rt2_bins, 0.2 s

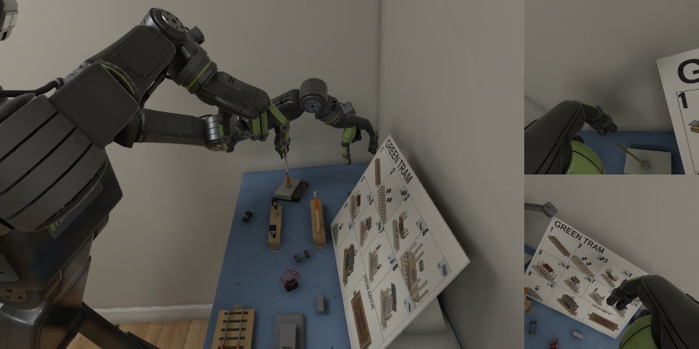R 439 69 380, -1 10 -100, 100 1 -1, 72, tips 15 3 124, 24 88 125, 6 91 125, -10 40 66, -21 39 60. L 646 392 177, 9 -5 -99, -79 -60 -5, 67, tips 15 -6 124, 23 -86 125, 6 -91 125, -9 -40 66, -22 -39 60. Base. Camera 571 -480 635, -20 85 -49, 98 14 -14

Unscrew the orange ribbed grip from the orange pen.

0 142 140 98 155 132 132 122 128 133 128 128 123 128 128 123 128 128 128 128 128 128 128 116 120 132 129 129 100 141 128 122 128 128 132 128 128 132 128 128 128 128 128 128 128 128 128 128
